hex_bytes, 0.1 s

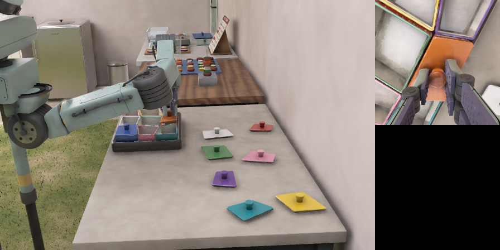R -85 495 1488, 0 100 -1, 92 0 40, 20. Base. Camera 1409, -1 35 94, 100 4 0

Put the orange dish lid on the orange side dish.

7F980A826800800800FE8800800800
